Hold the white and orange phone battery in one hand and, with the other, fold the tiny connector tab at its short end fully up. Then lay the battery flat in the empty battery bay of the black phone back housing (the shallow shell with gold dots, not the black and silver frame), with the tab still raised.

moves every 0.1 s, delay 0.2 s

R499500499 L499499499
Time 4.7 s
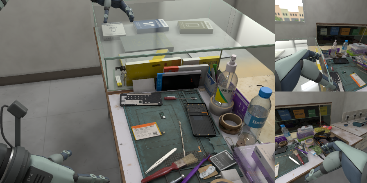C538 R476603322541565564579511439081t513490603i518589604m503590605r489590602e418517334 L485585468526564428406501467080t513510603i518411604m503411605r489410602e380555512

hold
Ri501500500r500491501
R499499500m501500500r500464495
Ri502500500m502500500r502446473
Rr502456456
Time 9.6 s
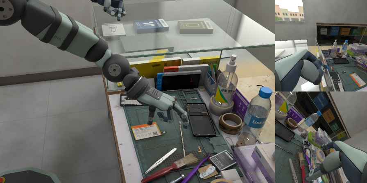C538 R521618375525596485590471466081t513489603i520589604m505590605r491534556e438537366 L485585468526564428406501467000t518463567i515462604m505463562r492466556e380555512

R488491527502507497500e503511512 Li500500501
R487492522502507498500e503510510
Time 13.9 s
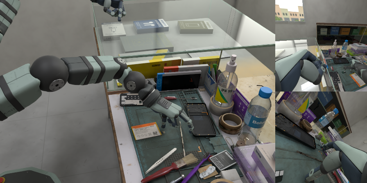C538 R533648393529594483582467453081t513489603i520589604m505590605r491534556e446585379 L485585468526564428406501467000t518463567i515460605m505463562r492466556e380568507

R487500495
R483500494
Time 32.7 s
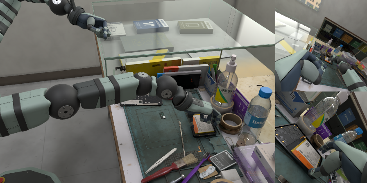C538 R556646396523597493597477502062t512502604i520576605m505577605r491536547e453602372 L475588438542531415417475450000t518463567i515460604m505463562r492466556e380570509

Rt501497500i500503500m500503500r500498506
R498499498t501501500i500499500m500499500r500499505
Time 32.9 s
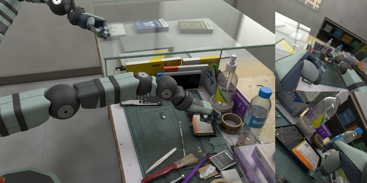C538 R556646396523597493597477502071t512497604i520580605m505581605r492535549e453602372 L475588438542531415417475450000t518463567i515460604m505463562r492466556e380570509

R497495498i500499500r500500504
R496489498t500501500
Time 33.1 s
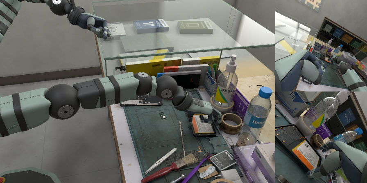C538 R556646396523597493597477502071t513497604i520581605m505581605r492534553e453602372 L475588438542531415417475450000t518463567i515460604m505463562r492466556e380570509

R493479497
R489472495r500500501
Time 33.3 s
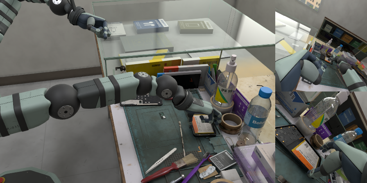C538 R555645396523597493597478502069t513498604i520580605m505580605r492534555e453600372 L475588438542531415417475450000t518463567i515460604m505463562r492466556e380570509

R482466494
R475465493500500501500e486444489
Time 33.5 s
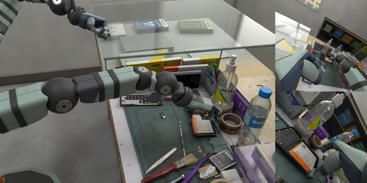C538 R554639396523597493597477502069t513498604i520580605m505580605r492534555e452591371 L475588438542531415417475450000t518463567i515460604m505463562r492466556e380570509

R473471493
R475480493
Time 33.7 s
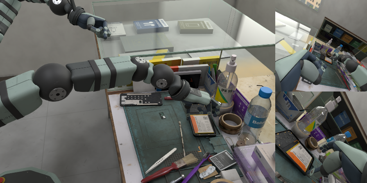C538 R549632395523597493597477503069t513498604i520580605m505580605r492534555e449578368 L475588438542531415417475450000t518463567i515460604m505463562r492466556e380570509

R480487495
R485492496
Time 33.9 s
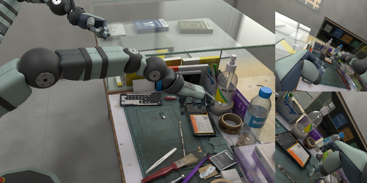C538 R544627394522597493597478502069t513498604i520580605m505580605r492534555e446570366 L475588438542531415417475450000t518463567i515460604m505463562r492466556e380571508

R492496498
R497498498
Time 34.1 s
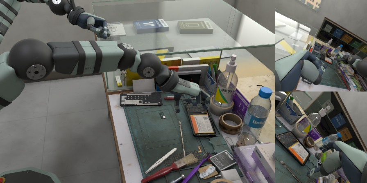C538 R541626393522597493598478502069t513498604i520580605m505580605r492534555e444566365 L475588438542531415417475450000t518463567i515460604m505463562r492466556e380571508

hold
hold
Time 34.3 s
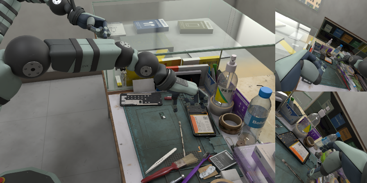C538 R541625393522597493598478502069t513498604i520580605m505580605r492534555e443565365 L475588438542531415417475450000t518463567i515460604m505463562r492466556e380571508

R499499499
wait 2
R499498498
hold
R499499498
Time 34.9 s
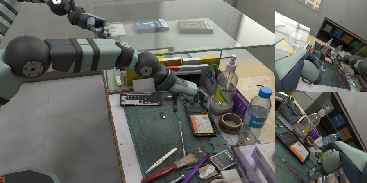C538 R541625393522597493598478502069t513498604i520580605m505580605r492534555e443565365 L475588438542531415417475450000t518463567i515460604m505463562r492466556e380571508

hold
hold
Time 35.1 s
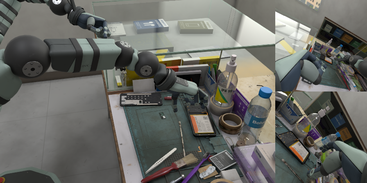C538 R541625393522597493598478502069t513498604i520580605m505580605r492534556e443565364 L475588438542531415417475450000t518463567i515460604m505463562r492466556e380571508

hold
hold
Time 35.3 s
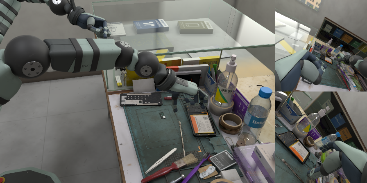C538 R541625393522597493598478502069t513498604i520580605m505580605r492534555e443565364 L475588438542531415417475450000t518463567i515460604m505463562r492466556e380571508

hold
hold
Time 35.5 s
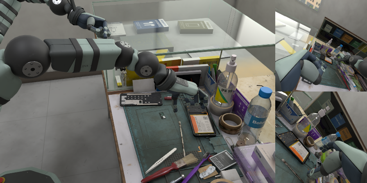C538 R541625393522597493598478502069t513498604i520580605m505580605r492534555e443565364 L475588438542531415417475450000t518463567i515460604m505463562r492466556e380571508

hold
hold
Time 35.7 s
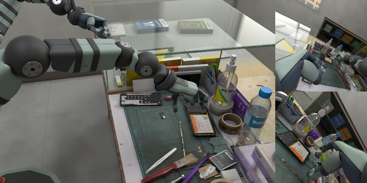C538 R541625393522597493598478502069t513498604i520580605m505580605r492534555e443565364 L475588438542531415417475450000t518463567i515460604m505463562r492466556e380571508

hold
hold
